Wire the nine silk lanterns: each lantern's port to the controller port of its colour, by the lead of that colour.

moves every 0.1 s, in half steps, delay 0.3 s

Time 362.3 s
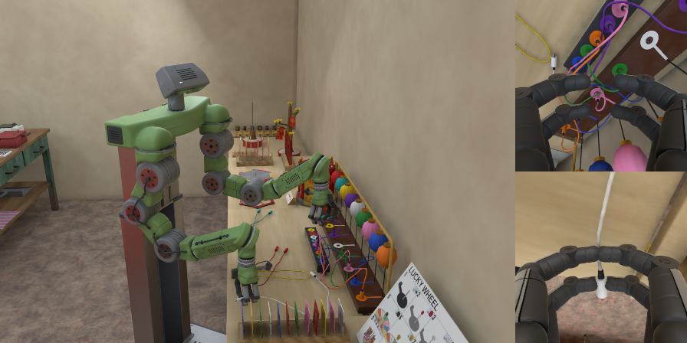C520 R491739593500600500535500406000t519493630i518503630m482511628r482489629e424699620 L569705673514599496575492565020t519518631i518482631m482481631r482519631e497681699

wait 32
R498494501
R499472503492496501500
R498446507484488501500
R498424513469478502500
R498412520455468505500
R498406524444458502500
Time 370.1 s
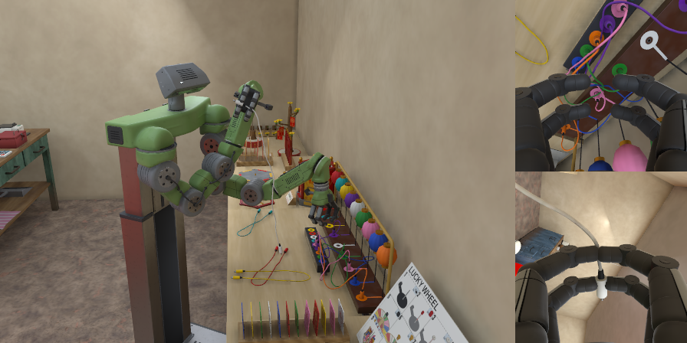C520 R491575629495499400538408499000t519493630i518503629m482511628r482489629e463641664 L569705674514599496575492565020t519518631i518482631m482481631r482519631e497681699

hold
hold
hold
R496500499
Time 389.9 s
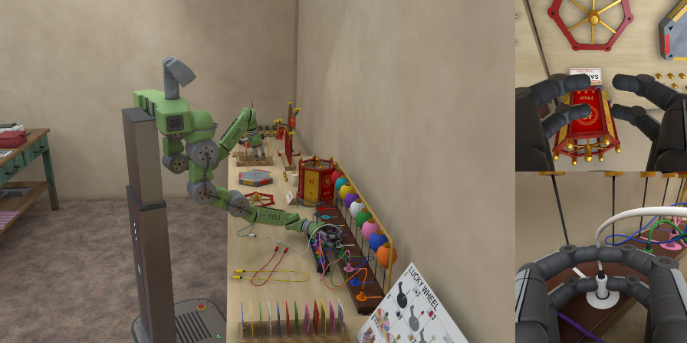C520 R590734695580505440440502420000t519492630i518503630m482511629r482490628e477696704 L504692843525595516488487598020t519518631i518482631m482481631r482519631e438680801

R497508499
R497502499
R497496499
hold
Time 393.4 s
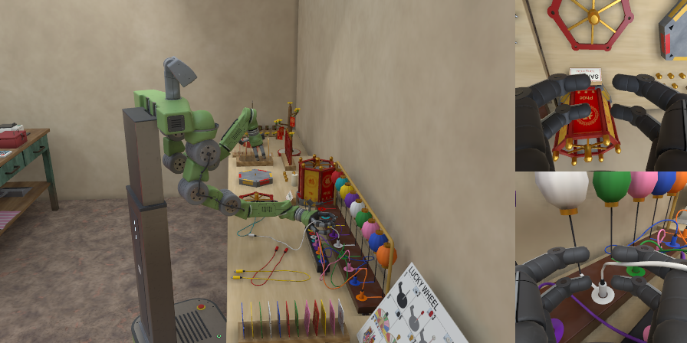C520 R582722701580505440440502420021t518481631i518518630m482518630r482481630e468694703 L505692843525596516488487598020t519518631i518482631m482481631r482519631e438679801

hold
hold
R489500517
R481500536
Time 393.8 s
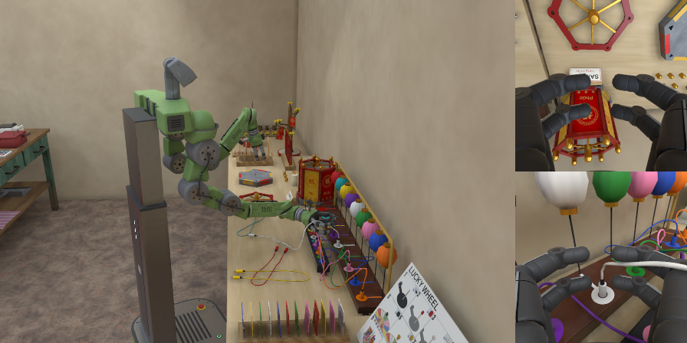C520 R582722701580505440440502420021t518482631i518518630m482519631r482481630e468694703 L505692843525596516488487598020t519518631i518482631m482481631r482519631e438680801

R473498558m500500499
R466496573
R460498586
R458498588
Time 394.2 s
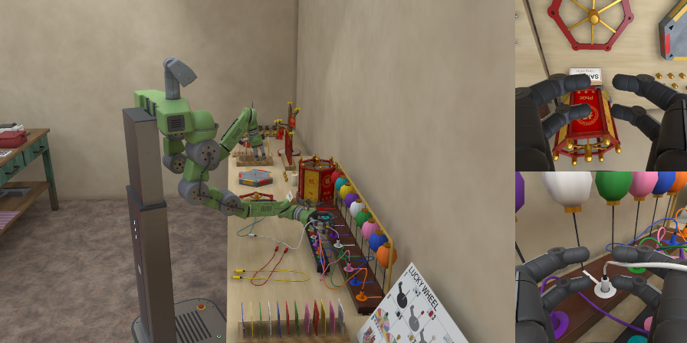C520 R580723704580505440440502420021t518482631i518518630m482519631r482481630e467694704 L505692843525596516488487598020t519518631i518482631m482481631r482519631e438680801

R465498576500500500500
R473498558
R486498532
R494500508
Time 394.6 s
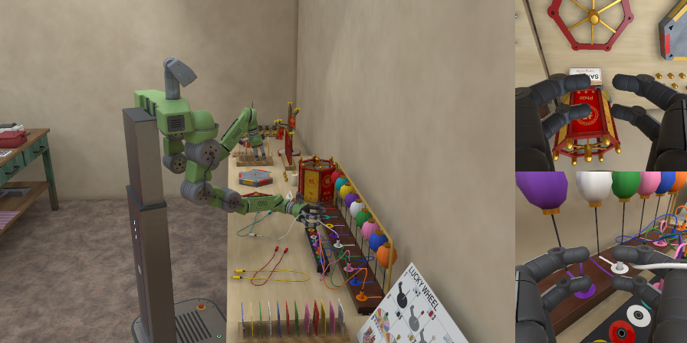C520 R573722719580505441440502420021t518482631i518519631m482519630r482481630e467694710 L505692843525596516488487598020t519518631i518482631m482481631r482519631e438679801

hold
hold
hold
hold
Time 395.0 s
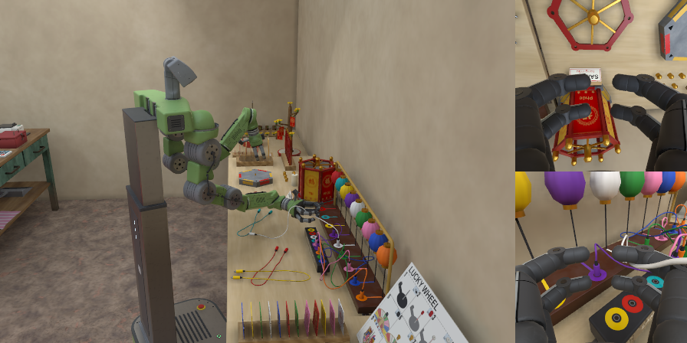C520 R568722730580505441440502420021t518482631i518519631m482519630r482481630e468693714 L505692844525596516488487598020t519518631i518482631m482481631r482519631e438680801

hold
hold
hold
hold
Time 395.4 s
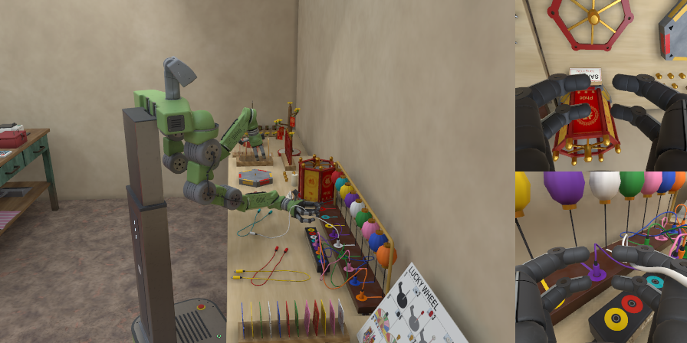C520 R568722730580505441440502420021t518482631i518519631m482519630r482481630e468693714 L505692843525596516488487598020t519518631i518482631m482481631r482519631e438680801

hold
hold
Rt500499500i500501500m500501500r500499500
R497498497t500493500i500507500m500507500r500493500
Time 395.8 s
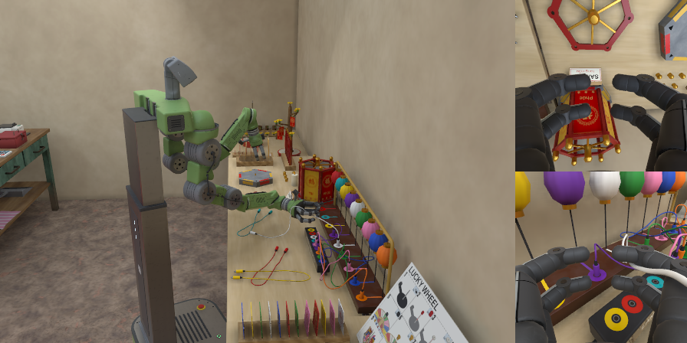C520 R568722730580505441440502420021t518482631i518519631m482519630r482481630e468693714 L505692843525596516488487598020t519518631i518482631m482481631r482519631e438680801

R496498495t500488500i500512500m500512500r500488500
R496498495t500485505i500516507m500516507r500484507
R496500493t500486511i500518514m500518514r500482514
R494500494t500484514i500514513m500514513r500486513
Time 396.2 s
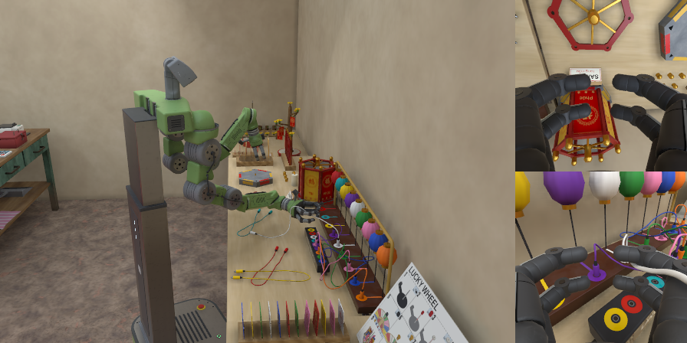C520 R568722729580505441440502420029t518477631i518522631m482522630r482478630e468693714 L505692844525596516488487598020t519518631i518482631m482481631r482519631e438680801

R494498494t500484510i500515508m500515508r500485508
R494498494m500509504r500491504
R496500493
R496500495
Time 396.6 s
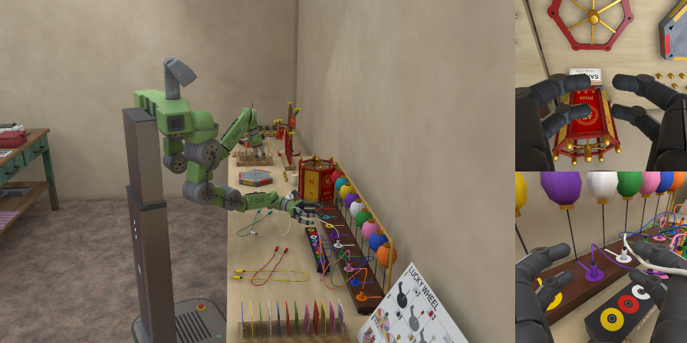C520 R567722728580505441440502420070t518457644i518543644m482543644r482457644e467693713 L505692843525596516488487598020t519518631i518482631m482481631r482519631e438680801

R497498497
hold
R500498500
R501498504
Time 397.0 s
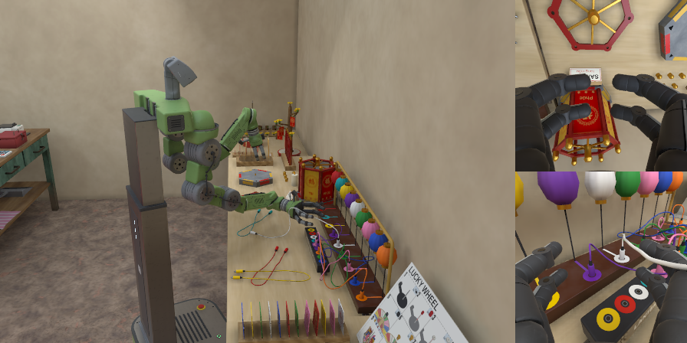C520 R567723728580505441440502420086t518449647i518551646m482551647r482449647e466694712 L505692843525596516488487598020t519518631i518482631m482481631r482519631e438680801

R493498504504506505500
R483496500510514511500
R473492484519522525500
R465490472528528537500e502480495 Le503498501
R454488471534530550500
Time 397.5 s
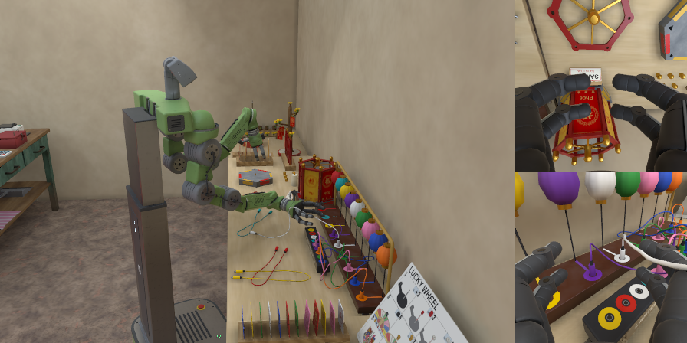C520 R566722728579507439439502421086t518449646i518551646m482551647r482449647e467693713 L505692843525596516488487598020t519518631i518482631m482481631r482519631e438680801

R448488478540530560500
R446486489545522565500
R446488502548512566500
R450488513552500565500e518456485
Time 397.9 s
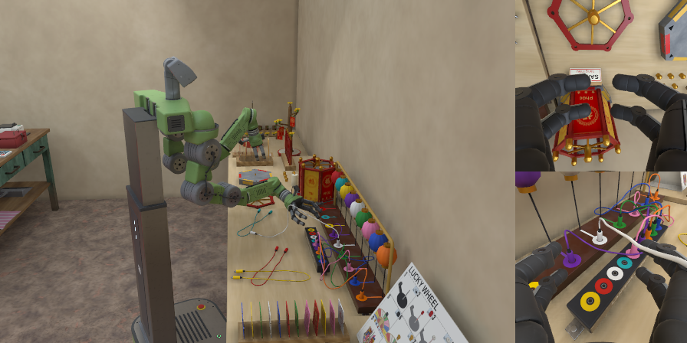C520 R559722724561537430426497433086t518449646i518551646m482551647r482449647e467688712 L505692844525596516488487598020t519518631i518482631m482481631r482519631e438679801

R453488523555490562500
R459488533558478552500
R466488537561470542500
R476490534553468531500
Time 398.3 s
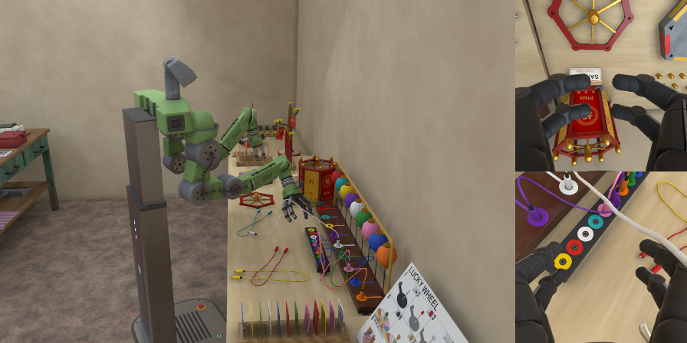C520 R547721724527580446425482436086t518449646i518551646m482551647r482449647e470678710 L505692844525596516488487598020t519518631i518482631m482481631r482519631e438679801

R480492528543470519500
R481492519529478511500
R480490511515488506500
R485492505505494502500
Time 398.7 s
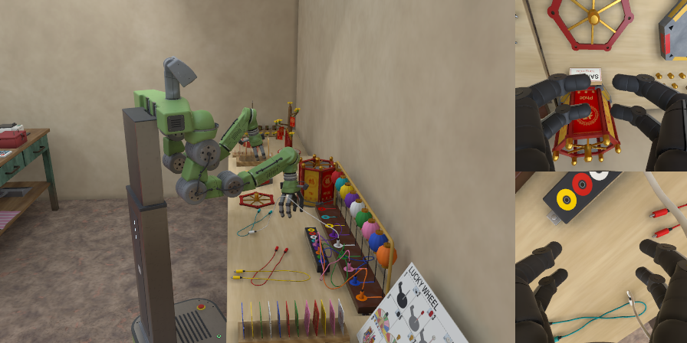C520 R540719732506598482443489419086t518449646i518551646m482551647r482449647e471674704 L505692843525596516488487598020t519518631i518482631m482481631r482519631e438679801

hold
Re507528502
Re507526502
Re505524502
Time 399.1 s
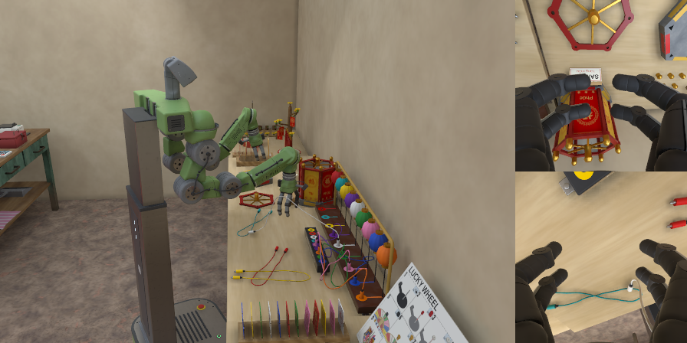C520 R535717736500600500456500410086t518449646i518551646m482551647r482449647e469674702 L505692843525596516488487598020t519518631i518482631m482481631r482519631e438679801

hold
hold
hold
R497500503t500506500i500496500m500498500r500502500
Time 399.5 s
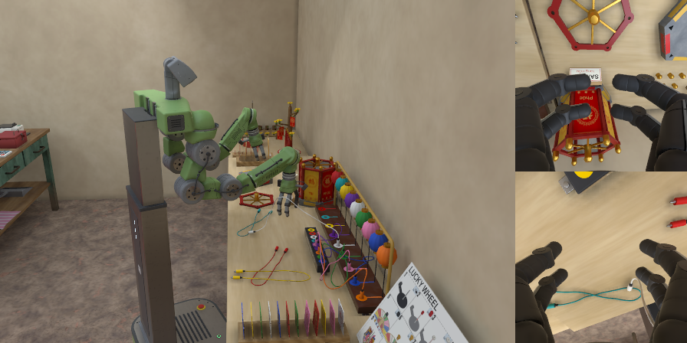C520 R535718736500600500456500410086t518449646i518551646m482551647r482449647e470677703 L505692843525596516488487598020t519518631i518482631m482481631r482519631e438679801

R495500510t500511495i500491497m500492499r500508499
R493502522t500513490i500487491m500488493r500511493
R490504531t500508492i500486487m500488490r500512490
R487504542t500507491i500488488m500488486r500512486
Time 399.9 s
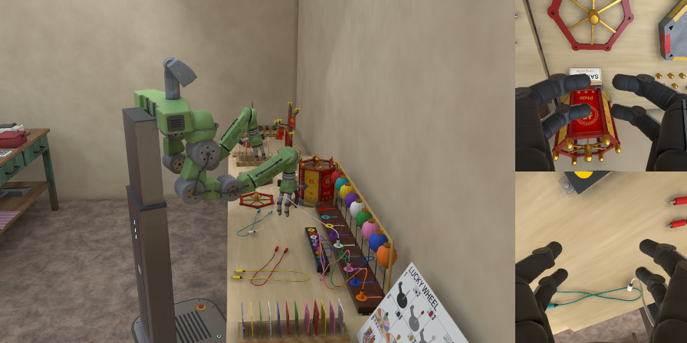C520 R535717736500600500456500410086t518449646i518551646m482551647r482449647e470677703 L505692843525596516488487598020t519518631i518482631m482481631r482519631e438679801

R484502552t500509493i500489493m500489490r500511490
R481506562t500508494i500490497m500490494r500510494
R482506570i500494499m500491498r500510498
R480506572t500503499i500494499m500494499r500506499
